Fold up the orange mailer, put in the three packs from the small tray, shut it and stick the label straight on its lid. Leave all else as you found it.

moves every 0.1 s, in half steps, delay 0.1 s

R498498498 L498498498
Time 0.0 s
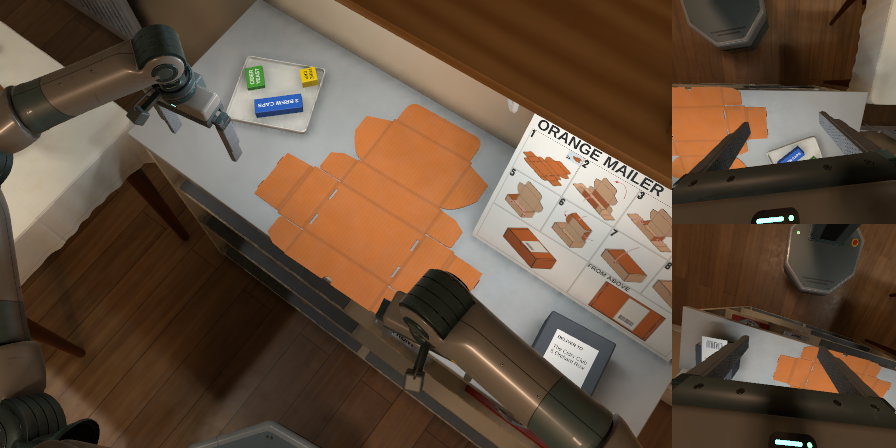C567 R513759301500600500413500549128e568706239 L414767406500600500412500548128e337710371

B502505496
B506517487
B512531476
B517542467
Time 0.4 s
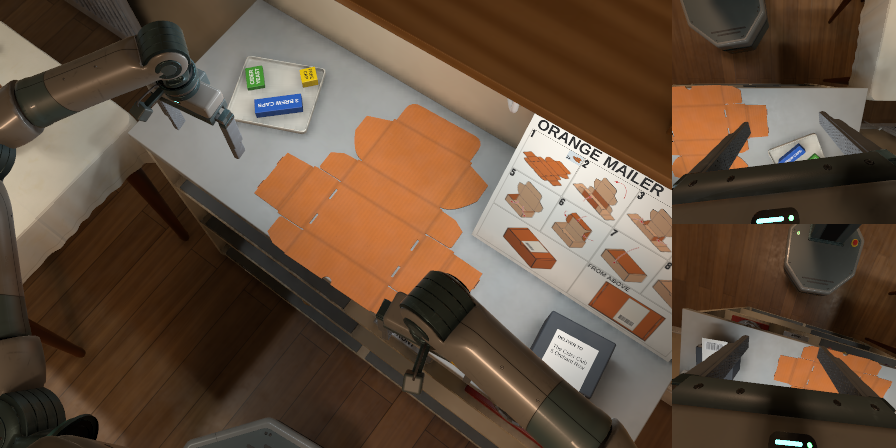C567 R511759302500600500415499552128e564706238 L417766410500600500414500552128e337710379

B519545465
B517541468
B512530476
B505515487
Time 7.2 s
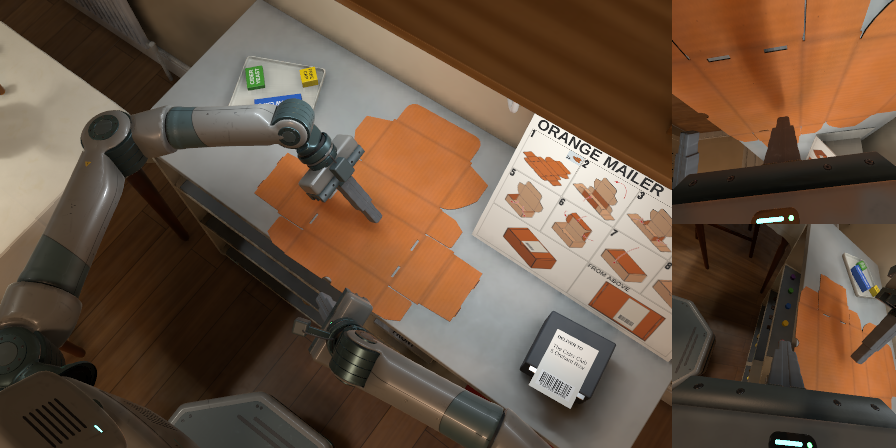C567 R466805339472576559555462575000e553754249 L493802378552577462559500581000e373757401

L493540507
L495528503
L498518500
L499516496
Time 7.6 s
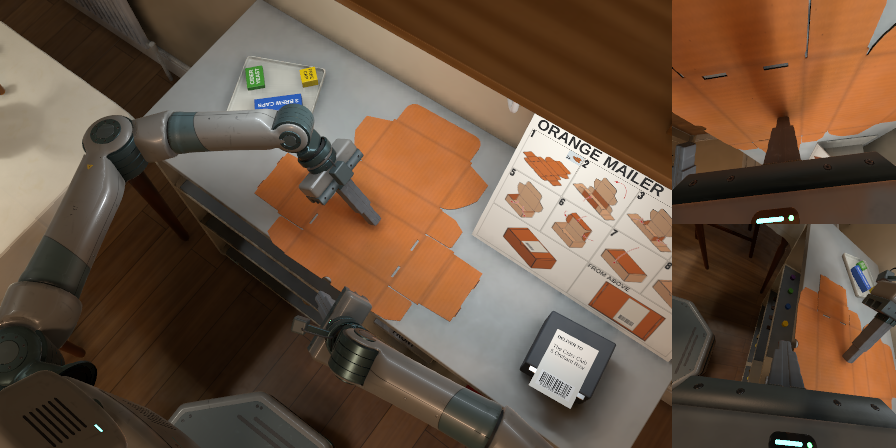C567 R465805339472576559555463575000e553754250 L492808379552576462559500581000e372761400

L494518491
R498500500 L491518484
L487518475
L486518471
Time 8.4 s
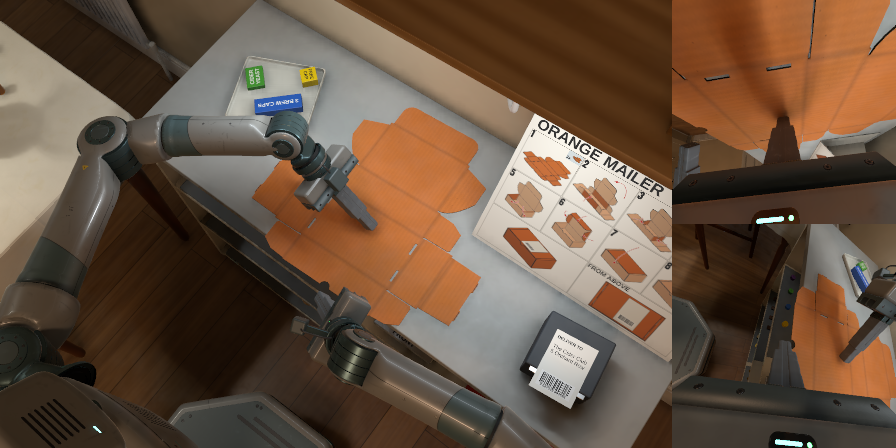C567 R465805339472576559555462575000e553754250 L490808376554576463558498581000e369761401

R504514503 L497518493
R507530505 L498518498
R511544508
R510542510
R511530515
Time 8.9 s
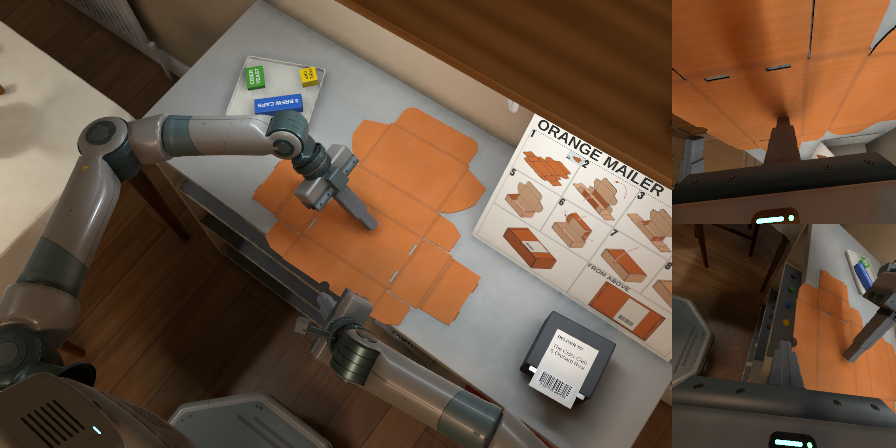C567 R466809340472576559555462575000e553758249 L490808376553576462559499581000e370762400

R513512517
hold
R503496505
R502484502e501480504
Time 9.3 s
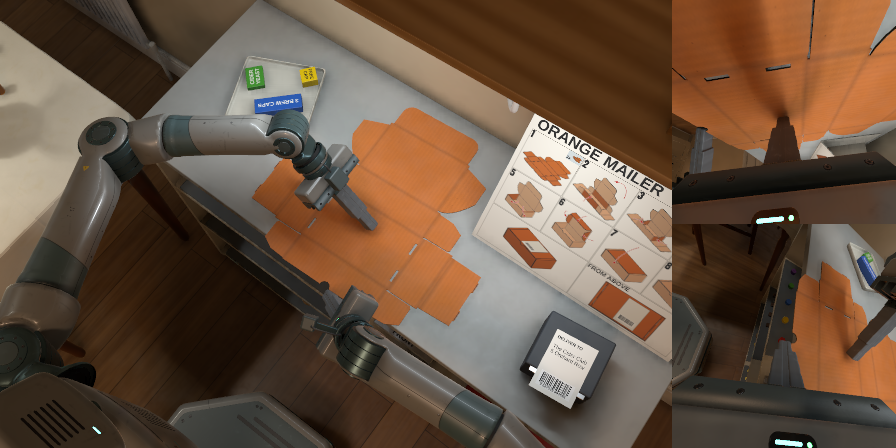C567 R468813342472576559555463575000e552760249 L490808376553576462559499581000e370762400

R504470503
R505456507
R508448512
R518446524
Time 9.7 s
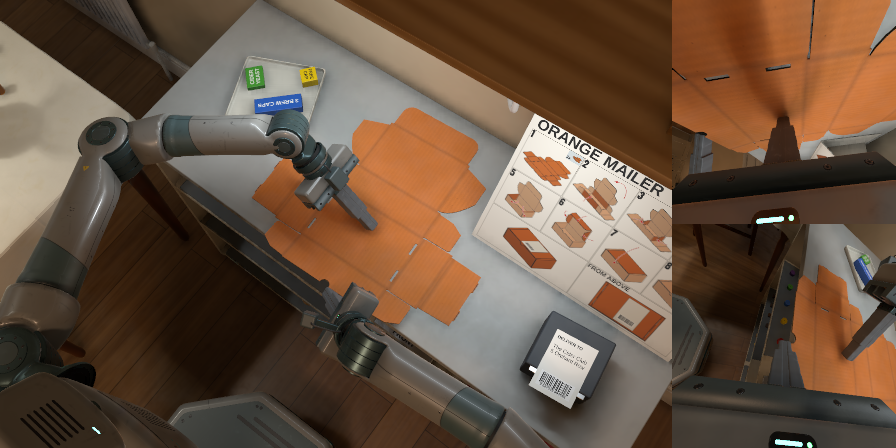C567 R468808343471576558555463575000e553755250 L490808376553576462559499581000e370762400

R529448540 L498518498
R540452557
R548458567e497464516
R554476574
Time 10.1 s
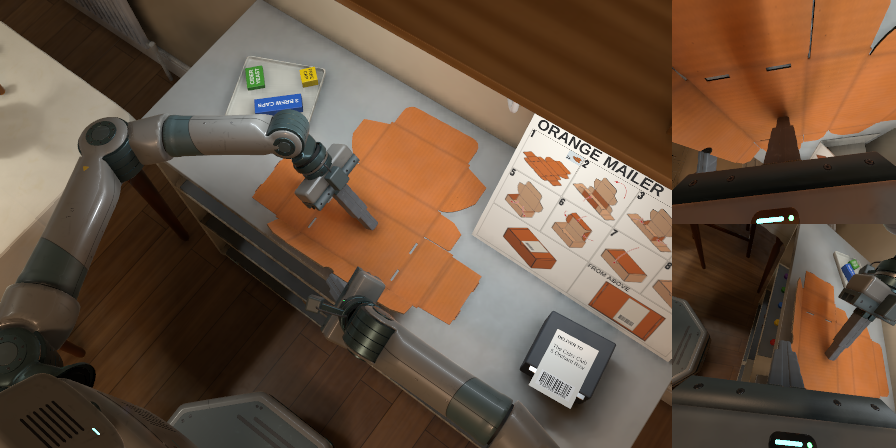C567 R472800348471576558554463575000e553750251 L490808377553576462559499581000e370762400

R554496576
R549522569
R543544558
R531556541
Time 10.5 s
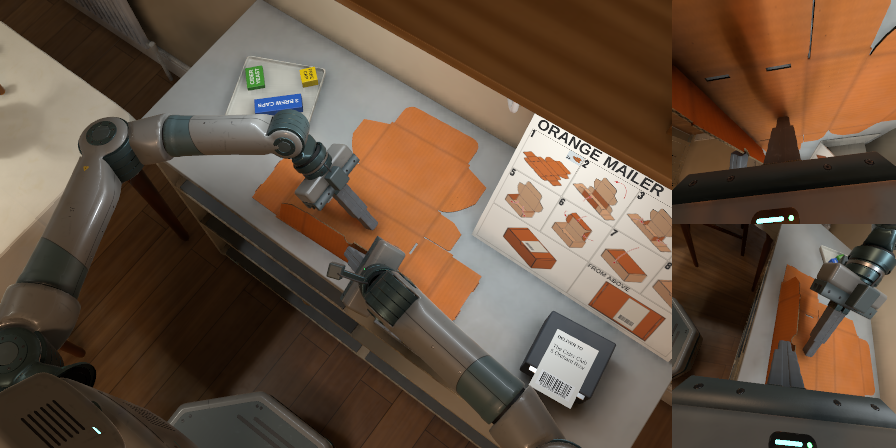C567 R481799360471576558555464576000e552748254 L490808377553576462559499581000e370762400

R521560527
R515556517e496524507
R512552513e496520507
hold
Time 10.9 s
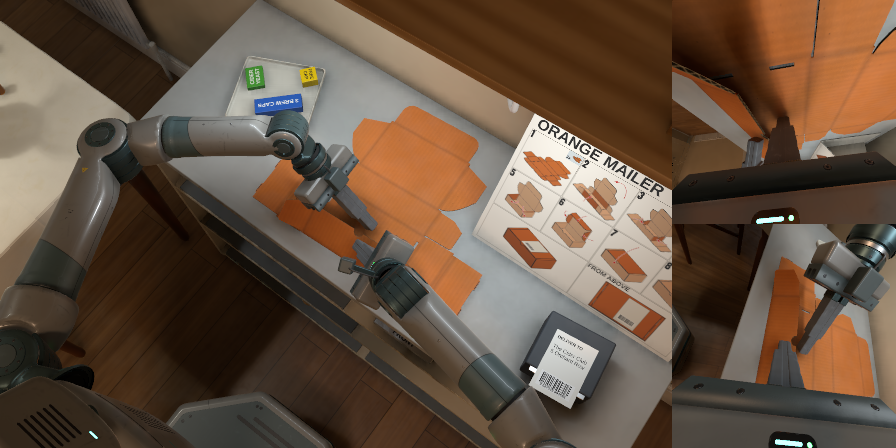C567 R484803364470574560554461575000e552751255 L490808376553576463559498581000e370762400

R510548510
hold
hold
hold
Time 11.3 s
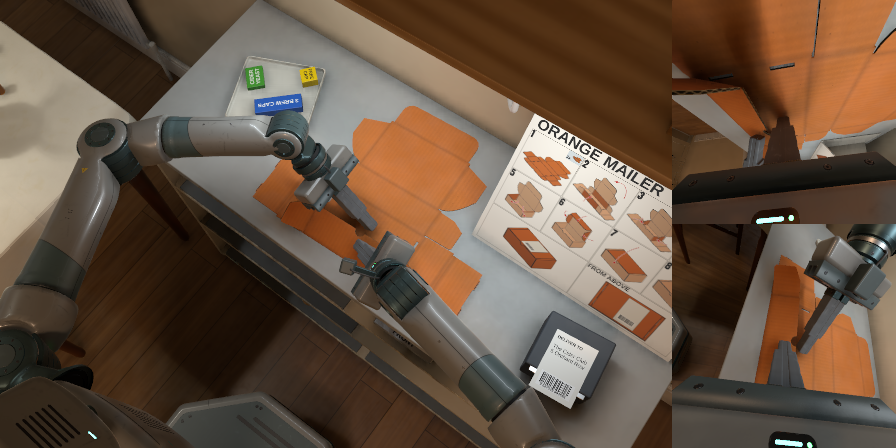C567 R484805365471574560554461574000e552752255 L490808376553576462559499581000e370762400

hold
hold
hold
hold
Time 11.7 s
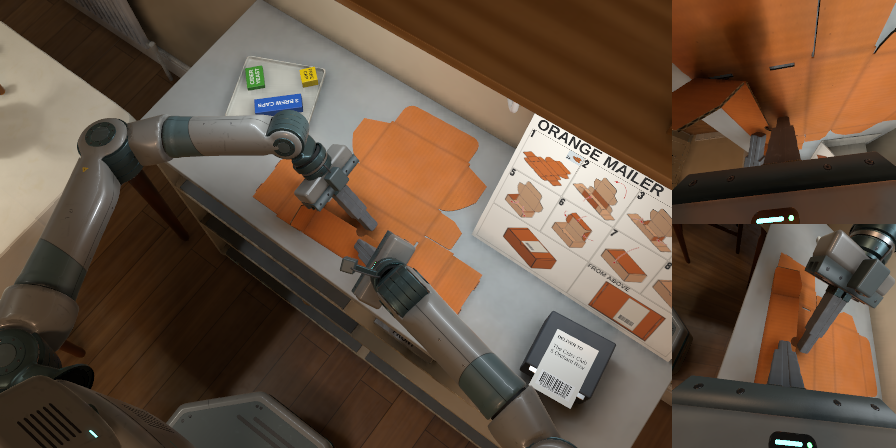C567 R484805365471574560554461574000e552752255 L490808376553576462559499581000e370762400

R499500496
R493470484495500497500
R478454465
R464450448
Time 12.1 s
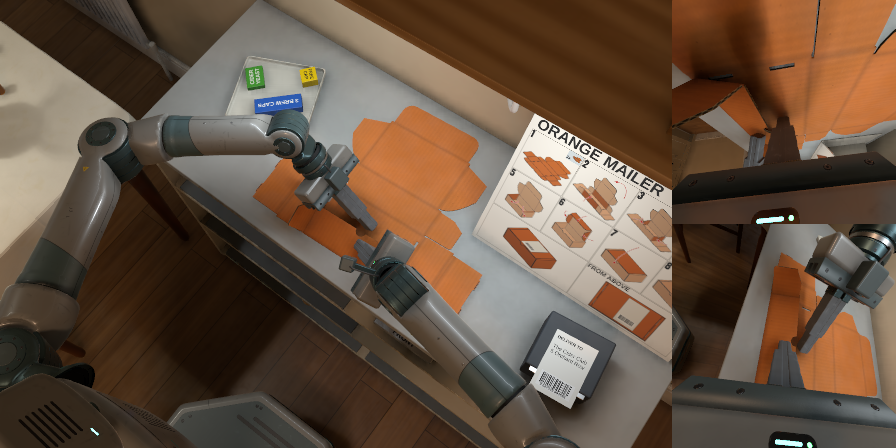C567 R484804365471575559554462575000e552751255 L490808376553576461559500581000e370762400

R454472436500500500500e506484481
R451494427e507492477
R462510417489500504500 Le504502499
R478516408478500508540
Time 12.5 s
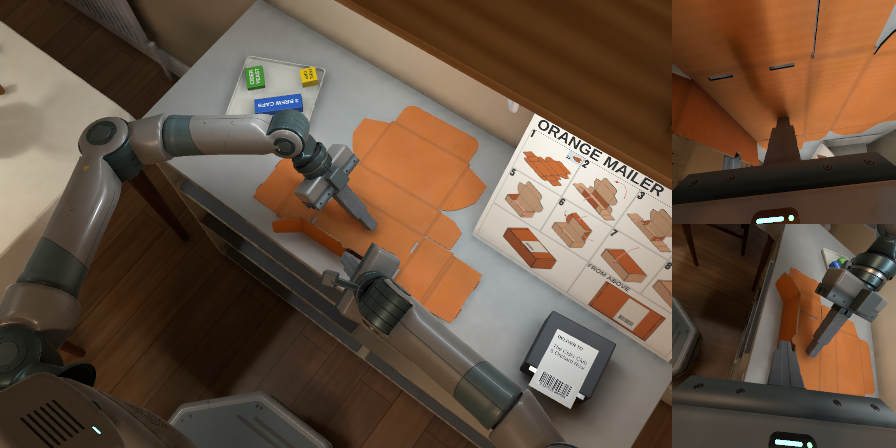C567 R476798353472576559554462575000e553747251 L490808376553576461559500581000e370762401

R503516405471500511540
R523522405469500510539
R546522411467502510500
R561520420467502510500
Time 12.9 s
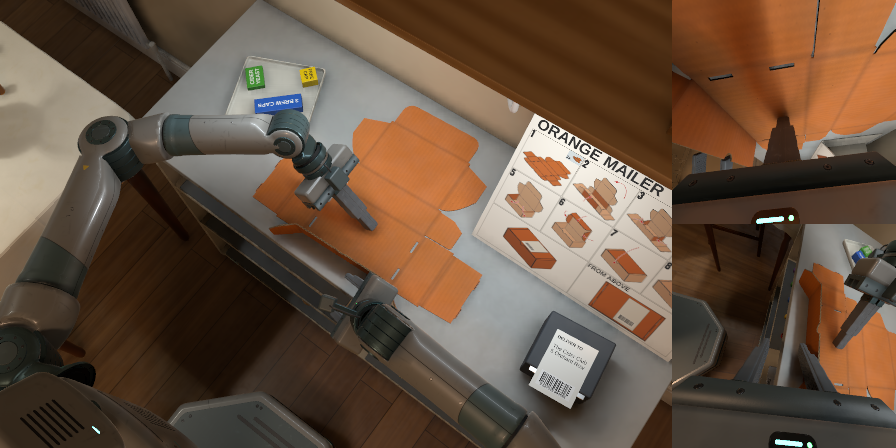C567 R476801338468582548556476579055e555745243 L490808376553576462559500581000e370761400

R577518434467502510500
R581516451469500510500
R569510483478500508500
R550504516
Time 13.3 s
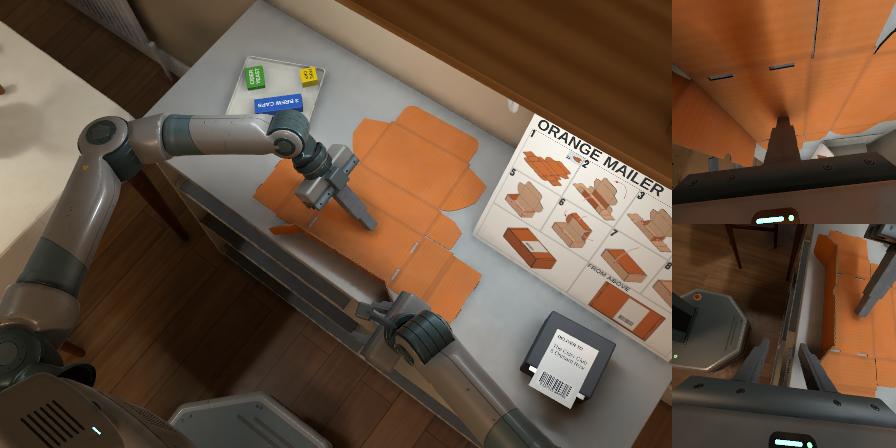C567 R490805325462588530558497581055e556745230 L490808376553576462559500581000e370761400

R535502538
R530500545e497496534
R530500545
R530498545
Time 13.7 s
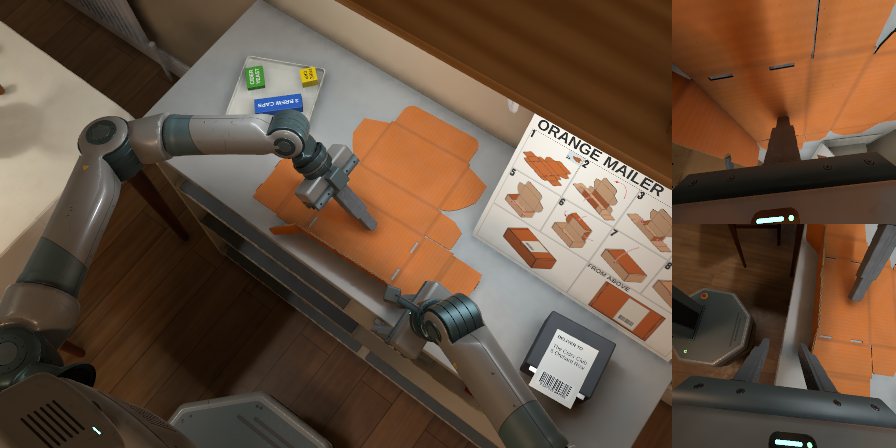C567 R496805330461588527558500581054e556745233 L490808376553576462559500581000e370761400

R527500550502500500500
R519500557504500503500
R496500558505500505500
R473500554507502507500
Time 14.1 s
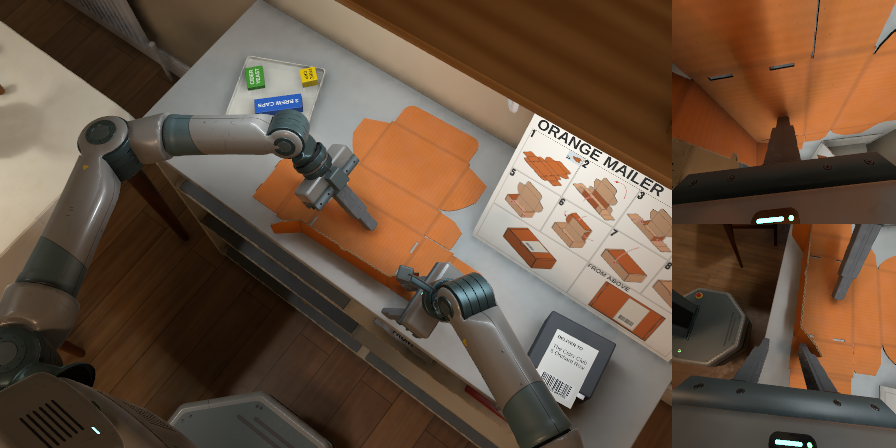C567 R501805338460588527558501582054e556745240 L490808376553576462559500581000e370761400

R452500547508502510500
R445500540508502510500
R454498527507500507500e495506524
R471498514
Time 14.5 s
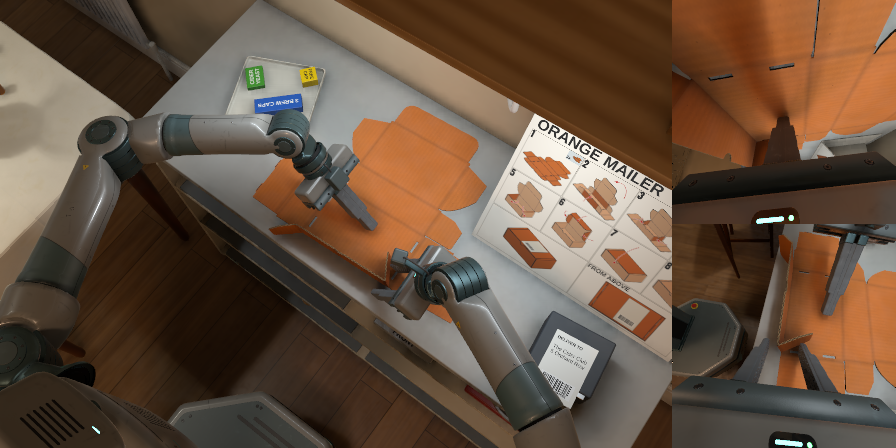C567 R495805347456584531558500581055e554748247 L490808376553576462559500581000e370761400

hold
hold
hold
R500500500502500500460
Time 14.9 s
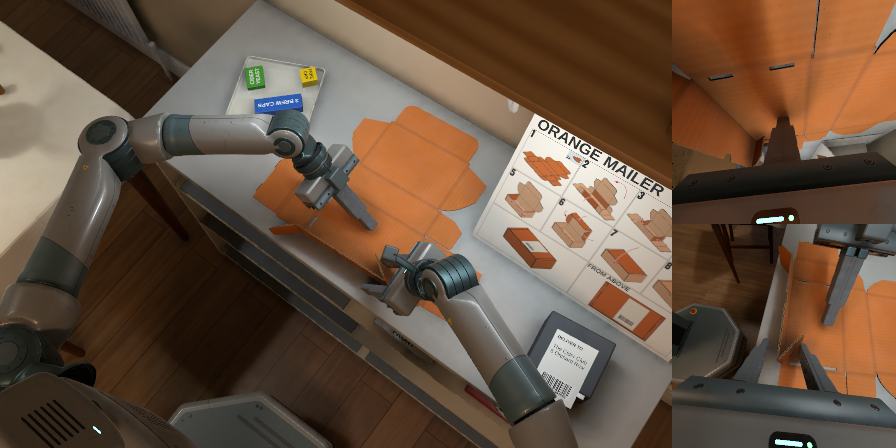C567 R491805349455583532558500581055e554748249 L490808376553576462559500581000e370761401

R500500500500500500460
R500500498500500500466
hold
R496500497
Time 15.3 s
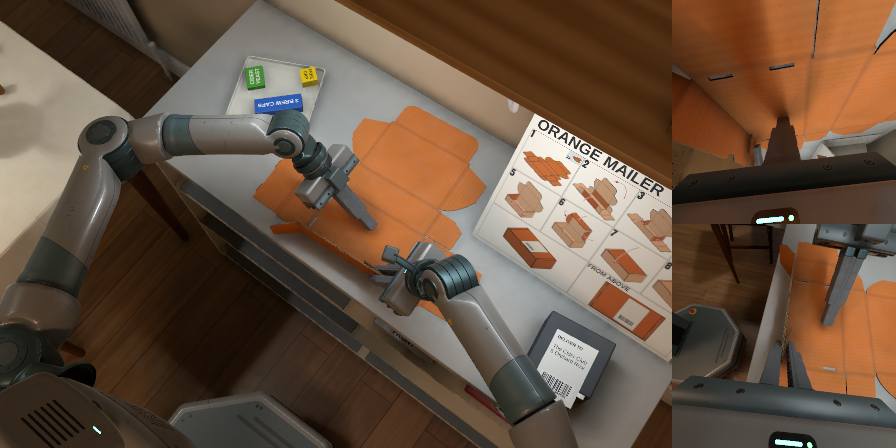C567 R492805350455583533559500581007e554748249 L490808376553576462559500581000e370761401

hold
hold
hold
R496500497500496502523
hold
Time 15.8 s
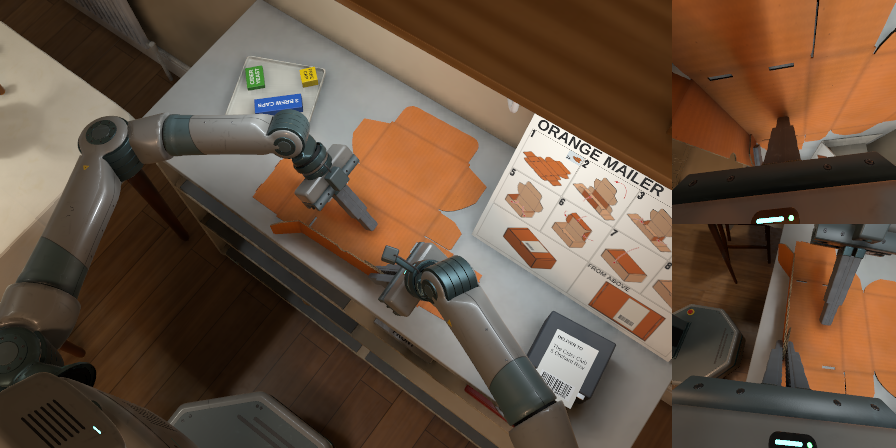C567 R492805350455583534559499580006e554748248 L490808376553576462559500581000e370761401

R498500498
hold
R488498508
R467496522503500505500
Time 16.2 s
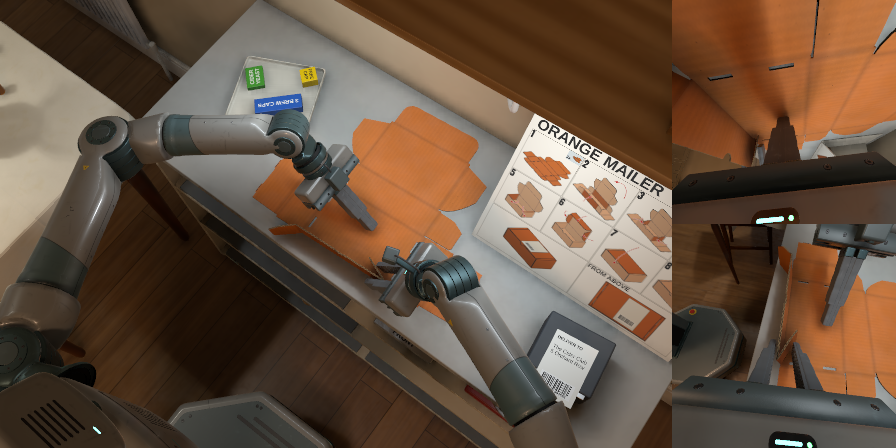C567 R491805349454583533558500581029e554748248 L490808376553576462559500581000e370761400

R446496536505500507500
R436496542506500509500
R434496544506500509500
R436496542506500509500
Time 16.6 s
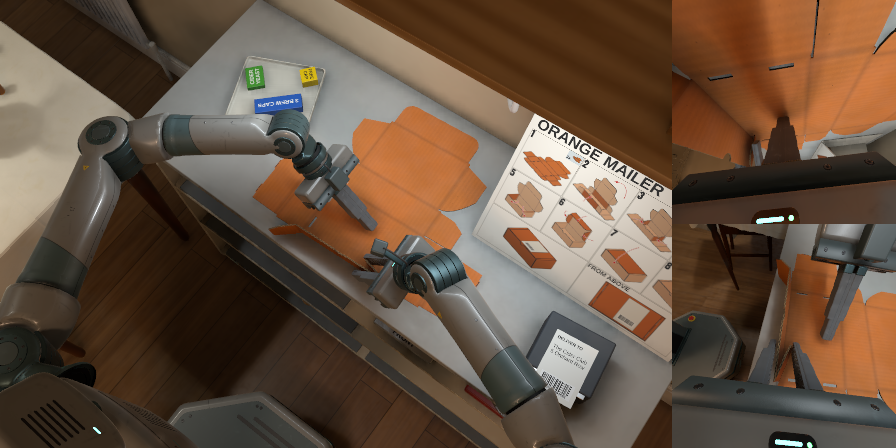C567 R484804354451580535558500581029e552750254 L490808376553576462559500581000e370761400

R448496534507500507500
R469496520
R489496506502500502470 L501502504499500504500
R498498500 L504474509492500509500
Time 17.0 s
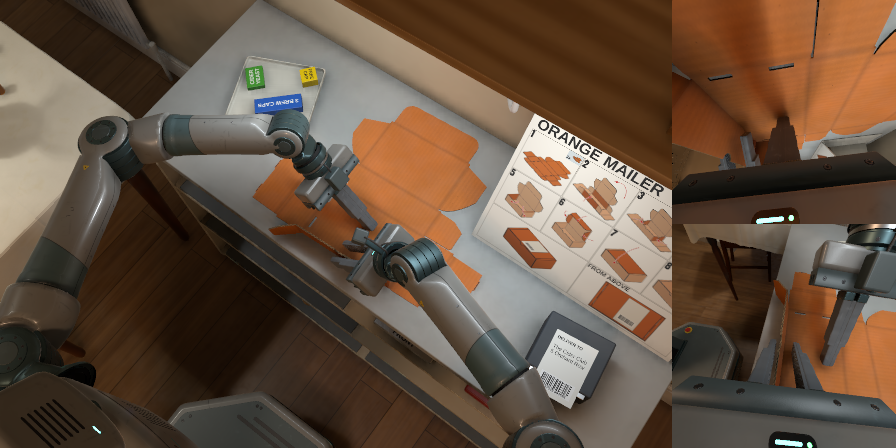C567 R474804361448577537558500581029e550752261 L490808376553576461559500581000e370761401

L511458527487498512500
L521456547485498511500
L526474564485498513500
L530486573483500513500e582482480
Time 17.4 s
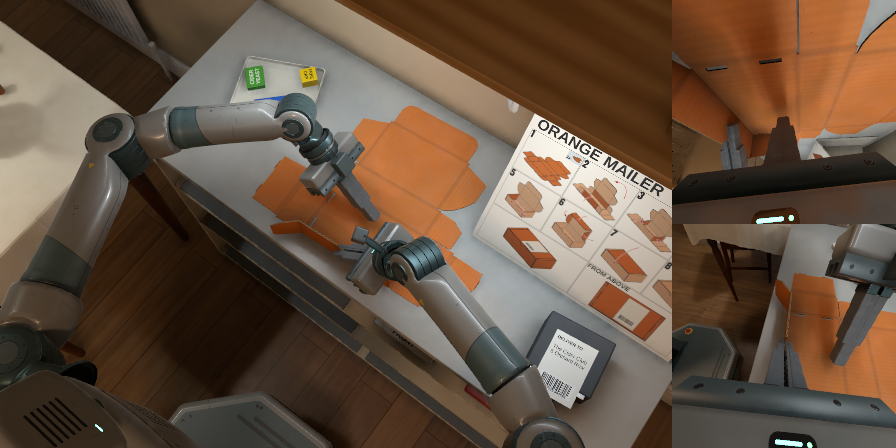C567 R474804361447577537558500581002e550752261 L492803381548576457558509581000e375759400

L527502567483500513500e585488474
L522526553484498511500
L513540535488498510500
L507542518
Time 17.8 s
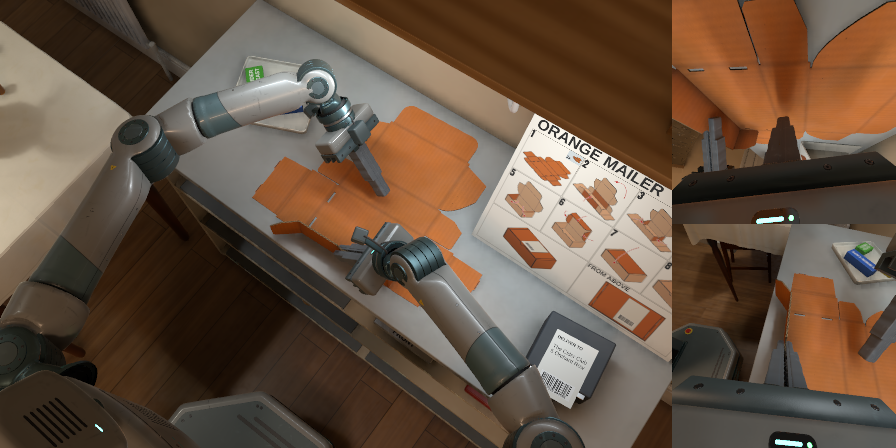C567 R474804361448577537558500581002e550752261 L497803393542574448557522579000e389757396

R500486502495500503500 L501528504
R505460507484500511500 L498516500
R509436514474500519500
R516428524469500520500
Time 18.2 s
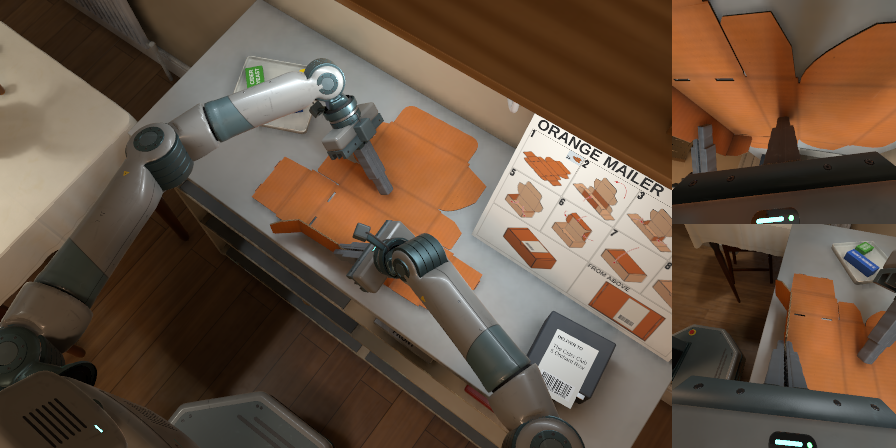C567 R475801361445577534558505581002e549751262 L498808395541573446556526578000e394759394

R518428530471502521500
R523432537471502521500
R528436542471502521500
R533442549471502521500
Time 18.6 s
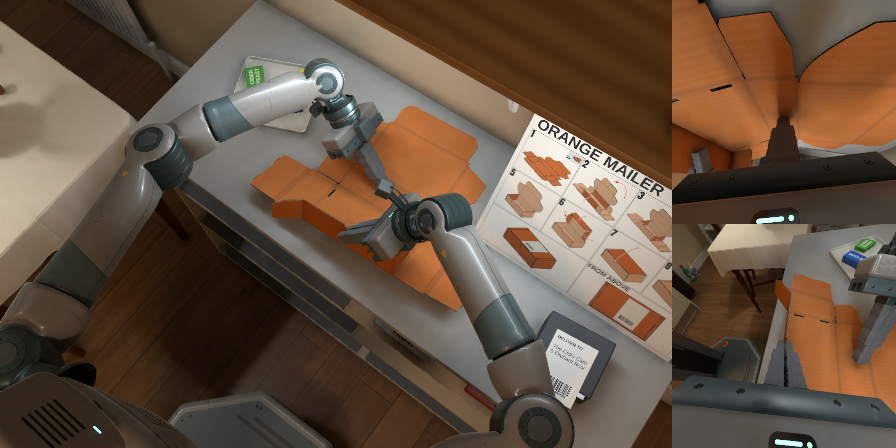C567 R478789365434573518555530578002e545747272 L498808395542573446556525579000e394759394

R536448554472502519500
R538454557472502519500
R531466547478502516500
R519480528
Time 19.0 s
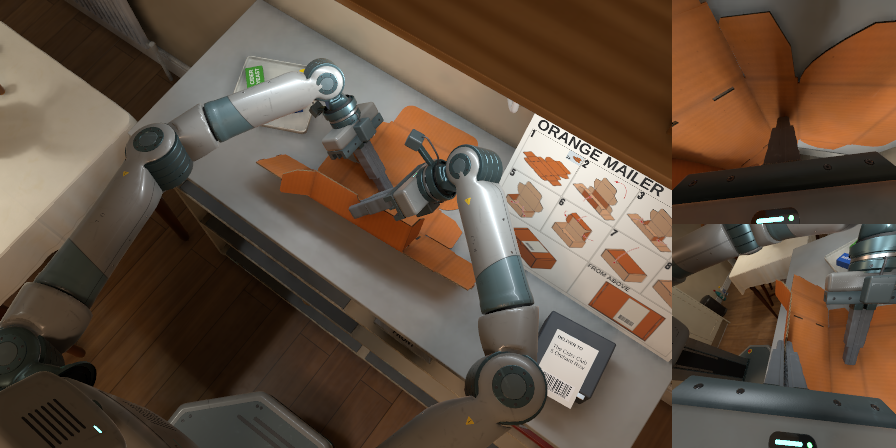C567 R484779374424565504549552570002e536745287 L499808396542573446556525579000e394759394

L487490504
L474452515502500500500
R492508490507502495500 L457420530504500499500
R478520469517502487500e540504451 L447406542505500497500
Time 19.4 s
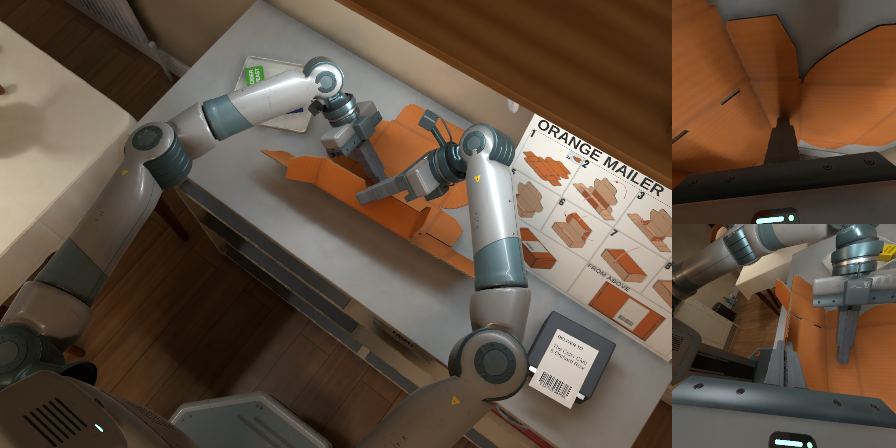C567 R486777378422563501547557567002e532744292 L497806396541574446556526579000e392758395

R465534450526500481500e556504424 L439418549503500496500
R463546442531500478500 L427440561503500496500
R462558443533500476500 L416458571503500496540e454480513
R465566450535500477500 L409470580503500496540e454480513
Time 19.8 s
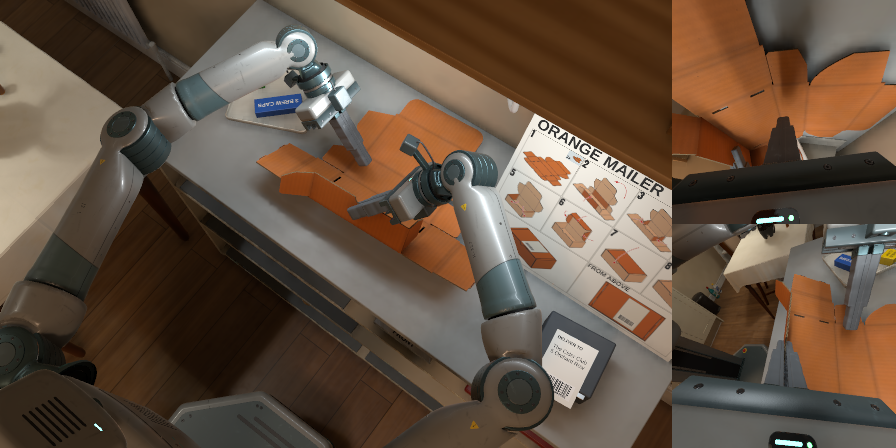C567 R482782371429570511553542574002e541744280 L487791406543574448557523579000e384751399

R468572455538500475500 L406476581501500494540e457482512
R475576462536500475500 L407488579503500496540
R482574470533498476500 L414506570503500496540
R486560481526498483500 L431550551503500496540
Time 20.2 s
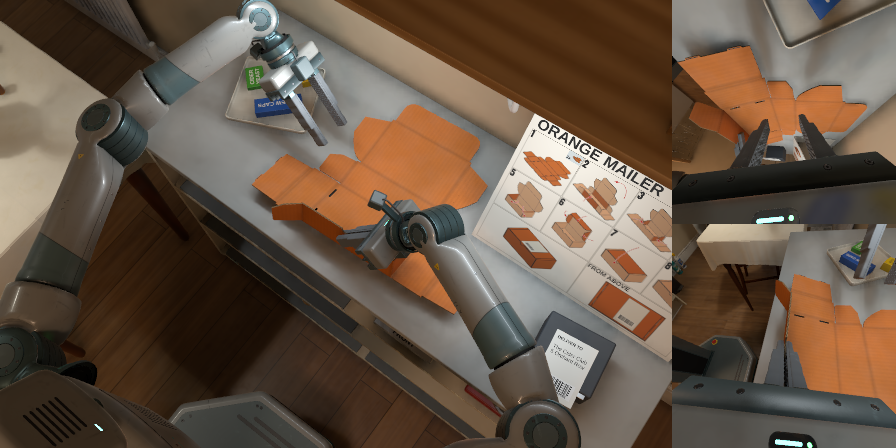C567 R476795364441576528558516580002e548747266 L470787421545573449557520580070e374748401

R492542488516498489500 L453578531503500496540
R497520495507500493500 L475564513502500498519
hold
hold
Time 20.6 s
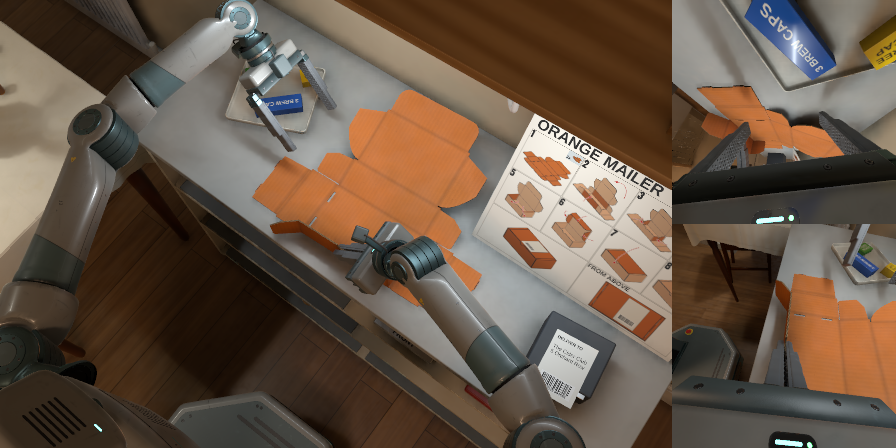C567 R474803361448576538558500581002e550750261 L460798428547573450558517580128e368754402

hold
hold
R498500498
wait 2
L501498496
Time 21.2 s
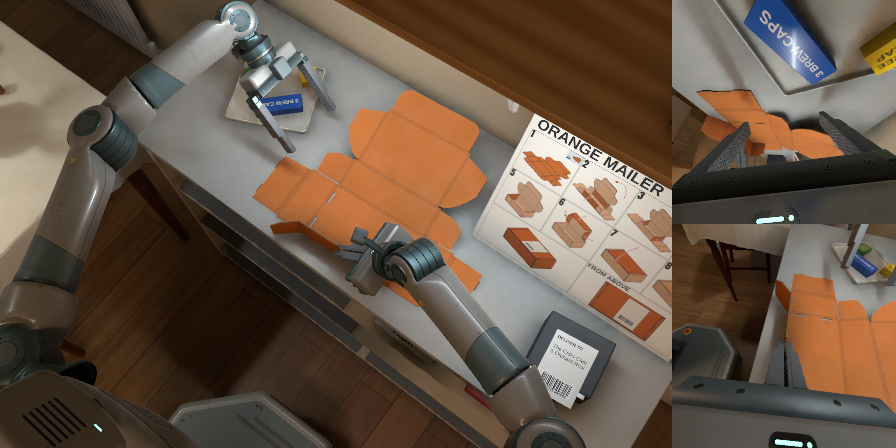C567 R474803361448576538558500581002e550750261 L460798428547573451557517580128e368754402

hold
hold
hold
L510520490498500498500
L522538480497498495500
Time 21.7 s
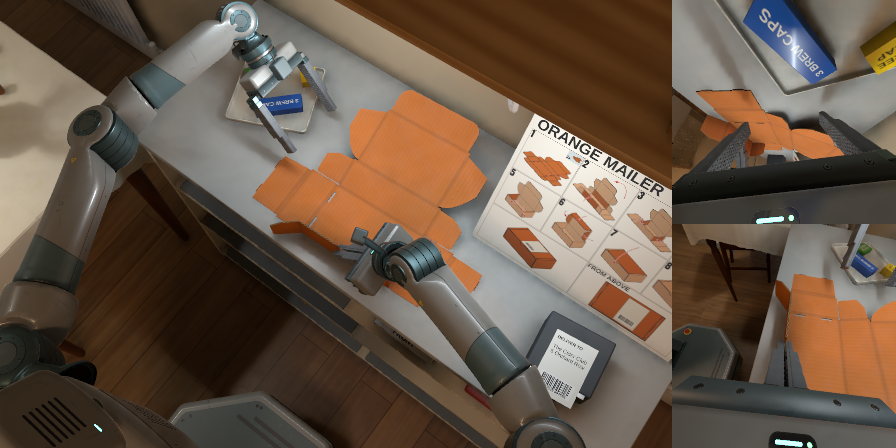C567 R474803361448576538558500581002e550750261 L461798428547573451557517580128e368754402

L535540468495498493500e513528496
L545522460495498493500e513524495
L550506455494498491500e515520495
L549500451494498491500
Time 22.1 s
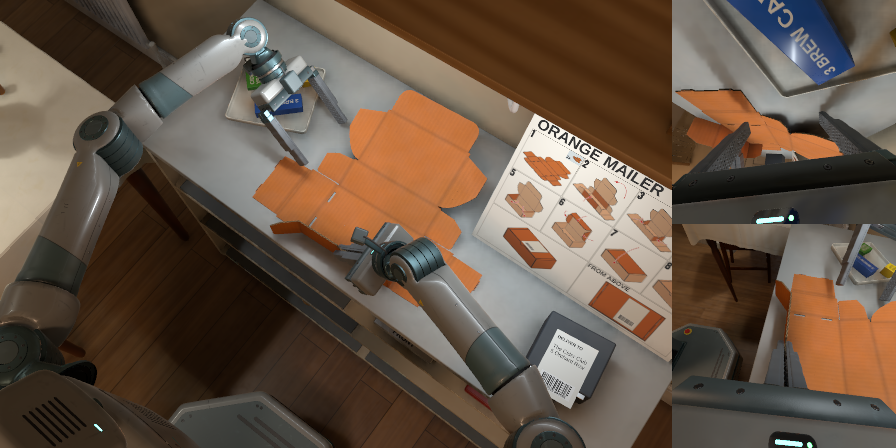C567 R474803361448576538558500581002e550750261 L467804423550570449557517580128e369758401

L537498448494498489500
L525496446498498489496
L512496441500498488500
L507498436502500488492
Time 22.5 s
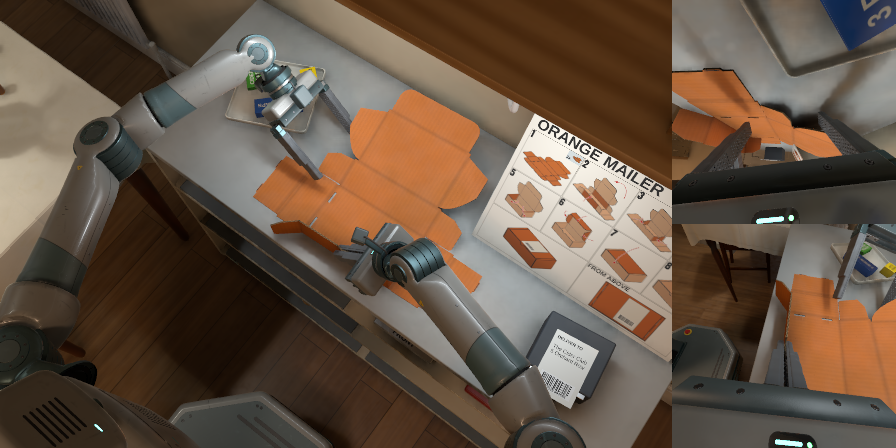C567 R474803361448576538559500581003e550750261 L474804414555566448557516580124e367762401

L504502438503500486500
L508506438505500487481
L511508447508500481500
L511508455511500478500e464526495
